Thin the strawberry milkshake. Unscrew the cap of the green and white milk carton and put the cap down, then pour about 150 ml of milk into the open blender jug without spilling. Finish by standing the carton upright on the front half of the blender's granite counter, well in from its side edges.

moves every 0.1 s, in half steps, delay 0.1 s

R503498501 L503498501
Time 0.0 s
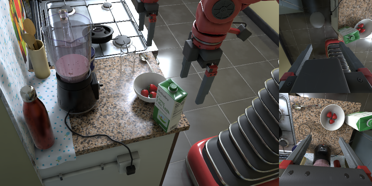C548 R515641445500600500530500405080e556574474 L541619365500600500470500595080e590557363

R505498497500502500500 L500500500501502502500
R506498495500506500500 L498504501504504505500
R509496487500514500500 L495514498507510510500
R512496479500522500500 L489524496511514515500
R515494471500528500500 L483534497516520519500
R517494466500534500500 L479540499522524523500
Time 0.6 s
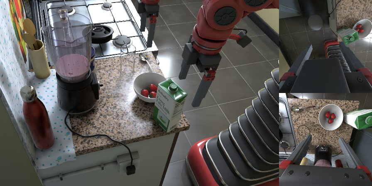C548 R516641443500600500523500403080e556574473 L540622364495600504475495597080e592561360

R516494464500538500500 L479544499523528527500
R515496462500540500500 L479546497523528527500
R515494462500540500500 L481548498522528527500
R515494460500540500500 L485548500522526529500
R515494462500540500500 L488546503521526532500
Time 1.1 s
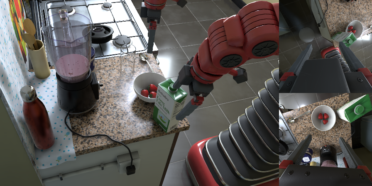C548 R520641434500600500493500400080e557575466 L534632363480595524498476597080e597576352

R514496463500540500500 L492544506520526533500
R516496464500540500500 L495546509520526533500
R516496464500540500500 L498546510518524534500
R518496463500540500500 L501546511516522534500
R519496465502540499500 L507544515517522536500
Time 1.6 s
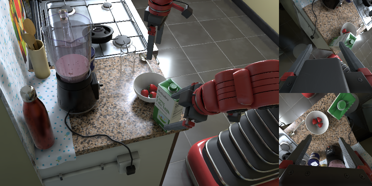C548 R523640425500600500461500408080e558576459 L532644364464582544526463589080e604595347

R519496465500540500500 L513546518517522536500
R516496464500540500500e499452478 L516546521515520537500e525598519
R516496464500540500500 L521546526513518538500e522602534
R517494470500544500500 L523544531511518539500
R519492465498542501500 L530548537510518540500
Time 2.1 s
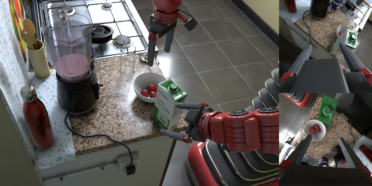C548 R526640416501600501434502425080e559572452 L534655368451563560551465578080e611617351

R518494463499540503500 L535546541509518538500
R518496463499540503500 L537544542508516540500
R517496466499540503500 L541542549508516540500
R517496466498540501500 L546540551508514540500
R517496466500540500500 L546538556506514541500
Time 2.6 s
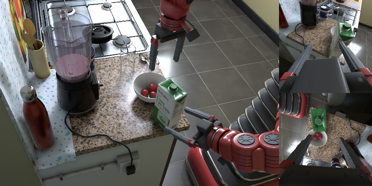C548 R530639407500600500412500452080e561570446 L542666377443542571570479568080e617637362

R516496468500536500500 L545536554506512537500
R514496474500528500500 L540530548504510531500
R512496483498520501500 L529522535504508522500
R507496492498514501500 L518512520500506515500
R505498497 L510504511
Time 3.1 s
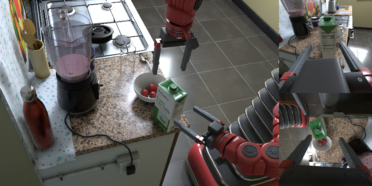C548 R533638400501600500403501476080e562569440 L551674388440523577579498561080e624651371

R502498499
hold
hold
hold
hold
hold
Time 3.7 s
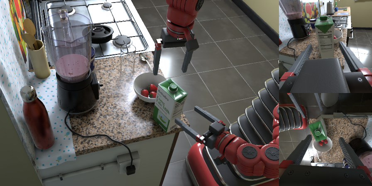C548 R533638399500600500402500479080e563569439 L552675389441521578580500560080e625652371

R504496505
hold
R504496505
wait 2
L503498501
hold
R502498504500510500462 L499500507
R502498504500528500500 L493502514
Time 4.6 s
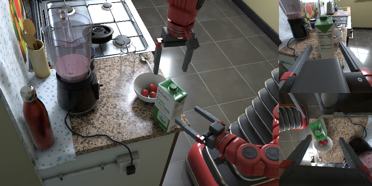C548 R534638399500600500402500479080e563570440 L552675389441521578580500560080e625652371

R502498504500536500500 L482506528
R503498501501528502500 L470512545
R503498501501522502500 L462516560500502500500
R501498502500524500500 L457520569
R501498502500530500500 L457520564500502500500
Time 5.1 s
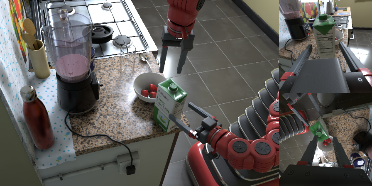C548 R534638399500600500400500500042e563570440 L547678396442521579580500560080e622653375

R501500502500532500500e498492496 L464518554e485500509
R501498502501528502500 L475512540e487504510
R501498502501522502500 L484508523
R503498501500514500500 L493504514
L499500507
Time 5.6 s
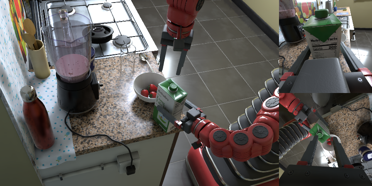C548 R533638399500600501403499522042e563569439 L539682407443520579581500559080e619653378

hold
hold
L501498502500500500460
L501498502500500500460
L501498502500500500460
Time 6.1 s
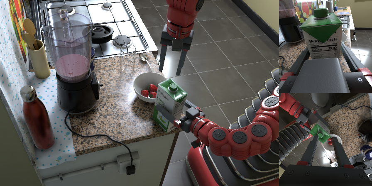C548 R533638399500600501403500525042e563569439 L538682408442521579581500559080e619654379

L503496501500500500460
L503496501500500500460
L503496501500500500490
L503496501500500500490
L503496501500500500490
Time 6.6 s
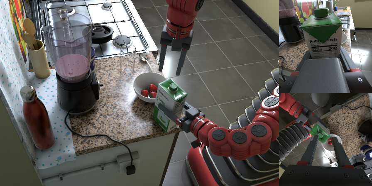C548 R533638399500600501403500525042e563569439 L538683408442521579581500559059e619654379

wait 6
L504494503
hold
L504492503
hold
hold
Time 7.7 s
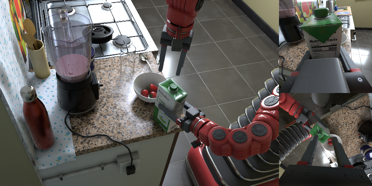C548 R533638399500600501403500525042e563569439 L538683408442521579581500559059e619654379

hold
R503500501 L503490501
R503502501 L502484499501498502500
R503506501 L495478494501494502500
R503510501 L486472489501488502500
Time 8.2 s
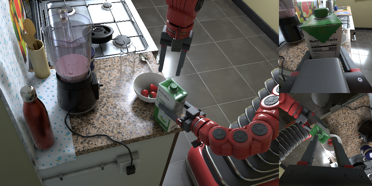C548 R533639399500600501403500525042e563569439 L539682408442521579581500559059e619653380

R502520499 L475468483501480502500
R502528499 L468464478501474502500
R502530499 L467468476501474502500
R503528501 L471474480503478501500
R503522501 L482484486503484501500
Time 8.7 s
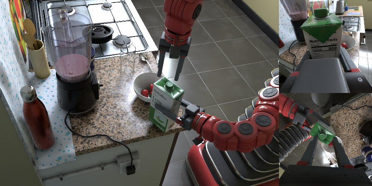C548 R533644399500600501403500525042e563571438 L533676403430521569570500571059e618652387

R504514503 L491488491501490502500
hold
L501492502
hold
hold
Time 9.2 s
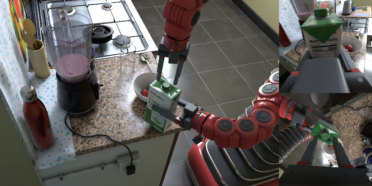C548 R533648398500600501403500525042e563573438 L530675401425521563565500576059e618651390

hold
hold
hold
R504496500
hold
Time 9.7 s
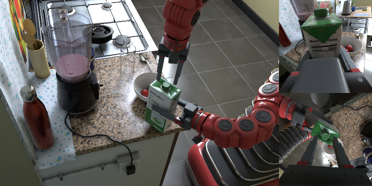C548 R533648398500600501403500525042e563573438 L530674401425521563565500576059e618651390

hold
hold
R505502502
R504510505
R504518505
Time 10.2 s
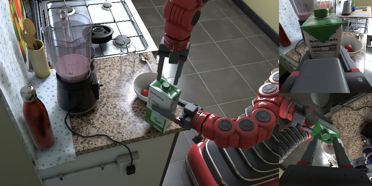C548 R533648398500600501403500525042e563573438 L530674401425521563565500576059e618651390

R504522503498500501500e497526504
R503522501e498526501
R503518501e498522501 Le498498496
R504510503
hold
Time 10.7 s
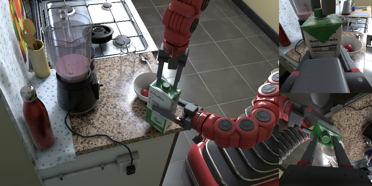C548 R533653399500600500403500525042e563578438 L530675401426521563565500576059e618652391

hold
hold
R501498502500500500460
R501498502500500500460
R503498501500500500460
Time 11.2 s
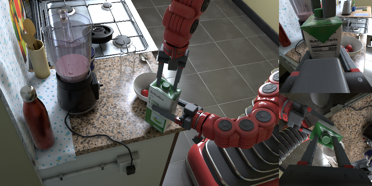C548 R533654398500600500403500525042e563578438 L530674401425521563565500576059e618651390

hold
R505496502500500500473
hold
R504498503498494501500
R504498503500456500500
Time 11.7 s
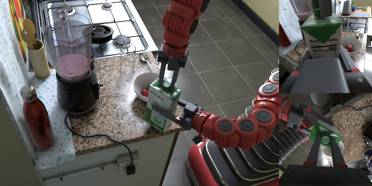C548 R533654398500600500403500525026e563578438 L530674401425520563565500576059e618651390

R504496503500412500500
R504496503500382500500
R505496502500372500500
R505496502500372500500
R505496502500374500500
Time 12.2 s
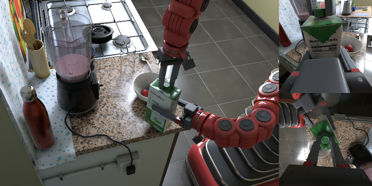C548 R533654399500600500408500461026e563578439 L530674401425520563565500576059e618651390

R504496503500374500500
R504496503500374500500
R504496503502374499500
R505496502502374499500
R505496502500372500500
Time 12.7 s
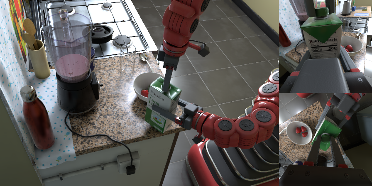C548 R533654398500600500485500401026e563578439 L530674401425520563565501576059e618651390

R505496502500372500500
R504496503500374500500
R504496503502374499500
R504496503502374499500
R505496502501374502500
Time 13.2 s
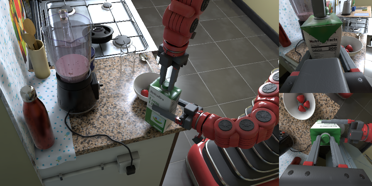C548 R533653398500600499577500436026e563578439 L530674401425521563565500576059e618651390

R505496502501374502500
R505496502500374500500
R504496503502374499500
R504496503500374500500
R504496503501372502500
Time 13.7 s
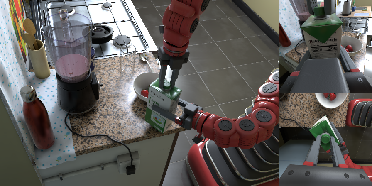C548 R533653398500600500595500532026e563578438 L530674401425520563565500576059e618651390

R504496503500372500500
R504496503500374500500
R504496503500374500500
R504496503501374502500
R504496503501380502500
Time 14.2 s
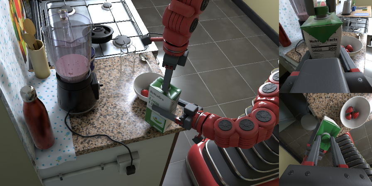C548 R533653398500600500521500598026e563578439 L530674401425521563565500576059e618651390

R504494503500418500500
R504492503500462500500
R504486503
R504476503
R504460503
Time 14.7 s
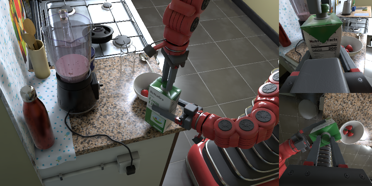C548 R533652398500600500465500594026e563577439 L530674401425521563565500576059e618651390

R504448503
R503444501
R503450501
R505466502
R505480502
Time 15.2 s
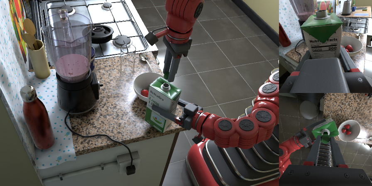C548 R533642399499600499466500594026e563573439 L530674401425521563565500576059e618651390

R503490501
hold
hold
hold
R505500511499502498500
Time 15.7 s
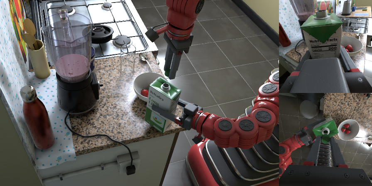C548 R533640398500600500466500594026e563572439 L530674401425521563565500576059e618651390

R509502520497504495500 L499492498
R514510535498508490500e487506533 L492490493500498500500e498498492
R519518546498510486500e484502545 L485486487500494500500e491494486
R522530556496514482500e481514553 L477482480502492499500e496494491
R522538556495518480500 L471476471502490499500e487486477
